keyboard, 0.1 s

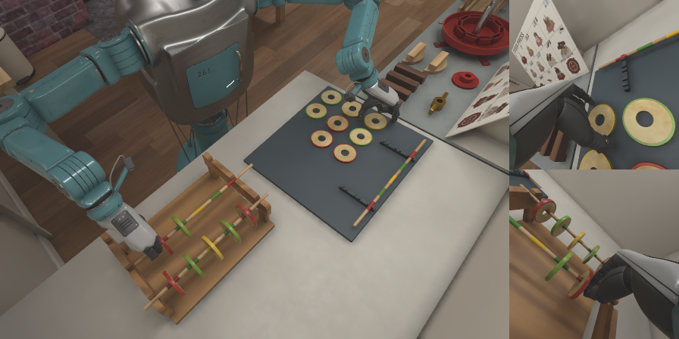R -260 638 236, 0 100 0, 71 0 -71, 0, tips 15 37 125, 16 55 126, 6 44 67. L 318 715 647, 0 100 0, -99 0 15, 52, tips 15 -1 124, 15 -93 126, 6 -43 74. Base. Camera 742, -6 83 56, 100 7 0

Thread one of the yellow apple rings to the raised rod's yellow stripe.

-
